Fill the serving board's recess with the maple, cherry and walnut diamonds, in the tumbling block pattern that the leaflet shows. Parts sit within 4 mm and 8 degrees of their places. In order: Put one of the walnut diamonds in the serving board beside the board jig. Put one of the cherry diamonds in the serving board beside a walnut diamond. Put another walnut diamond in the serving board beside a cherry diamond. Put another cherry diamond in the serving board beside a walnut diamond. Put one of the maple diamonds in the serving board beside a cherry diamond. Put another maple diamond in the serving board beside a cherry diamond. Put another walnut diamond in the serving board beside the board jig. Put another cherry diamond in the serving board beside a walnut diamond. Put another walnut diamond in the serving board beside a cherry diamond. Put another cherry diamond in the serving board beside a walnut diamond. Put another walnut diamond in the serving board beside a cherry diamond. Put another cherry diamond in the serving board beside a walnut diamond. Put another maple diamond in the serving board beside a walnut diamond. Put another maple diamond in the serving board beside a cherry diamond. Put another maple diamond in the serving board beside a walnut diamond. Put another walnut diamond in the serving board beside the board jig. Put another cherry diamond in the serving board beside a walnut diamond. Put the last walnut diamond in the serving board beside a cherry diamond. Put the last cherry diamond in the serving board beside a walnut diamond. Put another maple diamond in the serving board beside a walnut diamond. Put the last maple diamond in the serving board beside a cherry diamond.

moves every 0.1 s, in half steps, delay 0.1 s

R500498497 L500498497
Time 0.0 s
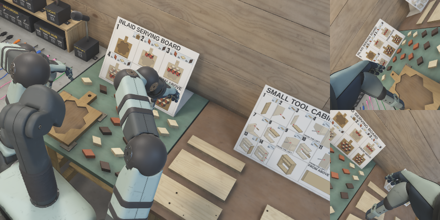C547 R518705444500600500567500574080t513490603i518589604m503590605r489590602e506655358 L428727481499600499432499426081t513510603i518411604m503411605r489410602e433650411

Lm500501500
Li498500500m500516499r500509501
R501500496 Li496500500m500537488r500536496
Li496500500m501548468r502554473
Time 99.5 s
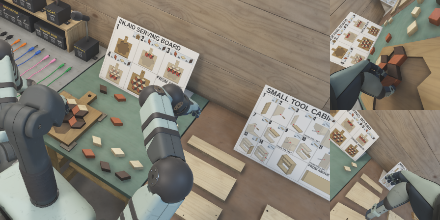C547 R534705429500600500567500574080t513490603i518589604m503590605r489590602e519653342 L421781491501600499412500452017t512481604i513441605m506462553r491464547e395673451

Lt501491498i501508498
Lt500499500i500501500
Lt500501500i500499500
hold
Lt500501500i500499500
hold
Lt500503500i500497500
Lt500503500
hold
Lm500501504r500501504
Lt501501500i500499500m500500505
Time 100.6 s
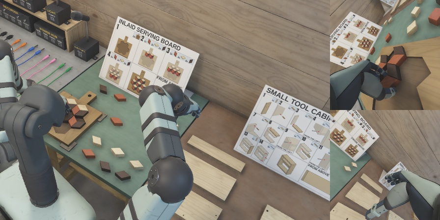C547 R534705429500600500567500574080t513490603i518589604m503590605r489590602e519653342 L421782491501600499412500452022t512485604i513437605m506463553r491464548e395673451

Lm500500506r500501504
Lt500501500m500500505r500501504
Li500499500m500500504r500501504
Lm500501503
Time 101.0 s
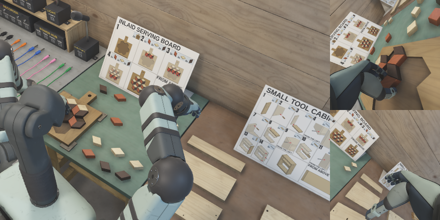C547 R534705429500600500567500574080t513490603i518589604m503590605r489590602e519653342 L421782491501600499412500452023t513485604i513436605m506463560r491466553e395673451

hold
hold
Lr500500501
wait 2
L501478496
L504458501500502500500
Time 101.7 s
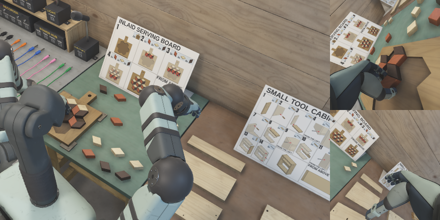C547 R534705429500600500567500574080t513490603i518589604m503590605r489590602e519653342 L421780491501600499412500452023t512486604i513436605m506464562r491466556e395672450

L522454524500508500500
L541462550502514501500
L557478572502518501500
L567492582500518500500
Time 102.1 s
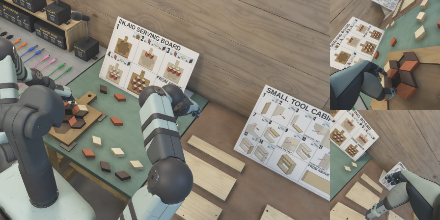C547 R534705429500600500567500574080t513490603i518589604m503590605r489590602e519653342 L428773501500600500408500460023t512486604i513436605m506464562r491466556e400671451

L571500586500518500500
L570500585501516498500
L570500585503516500500
L568500583503518500500
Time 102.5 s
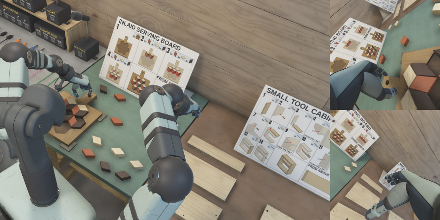C547 R534705429500600500567500574080t513490603i518589604m503590605r489590602e519653342 L443773519500600499404500472023t512486604i513436605m506464562r491466556e406684461

L565500578502518501500
L560500571503514500500
L549498560503512500500e524608528
L538496545501508498500
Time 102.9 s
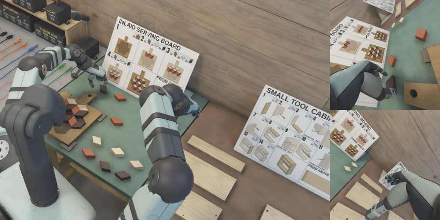C547 R534705429500600500567500574080t513490603i518589604m503590605r489590602e519653342 L456774535499600499401499483023t512486604i513436605m506464562r491466556e412705468

L518496525501504498500
L508496506
hold
L501496496
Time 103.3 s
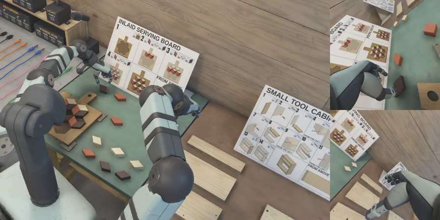C547 R534705429500600500567500574080t513490603i518589604m503590605r489590602e519653342 L459773539500600499401500485023t512486604i513436605m506464562r491466556e415714469

hold
hold
hold
hold
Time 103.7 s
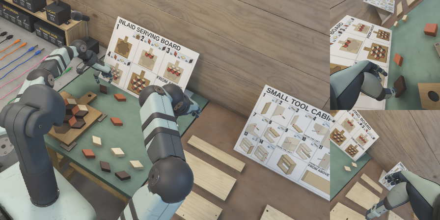C547 R534705429500600500567500574080t513490603i518589604m503590605r489590602e519653342 L459774539500600500401500485023t512486604i513436605m506464562r491466556e415715469

L501496493
L499494492
L499496492
hold
hold
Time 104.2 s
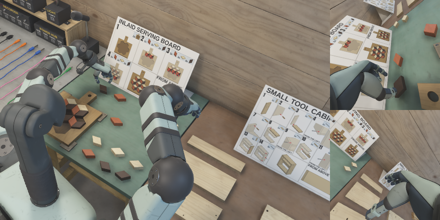C547 R534705429500600500567500574080t513490603i518589604m503590605r489590602e519653342 L459773538500600500401500485023t512486604i513436605m506464562r491466556e415714469

L500506494
L497518495500498500500
L494532495
L495540493501498498500
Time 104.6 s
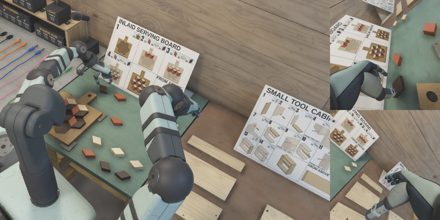C547 R534705429500600500567500574080t513490603i518589604m503590605r489590602e519653342 L458776538500600500401500484023t512486604i513436605m506464562r491466556e415716469

L497536495501498498500
L498526493
L500512494
hold
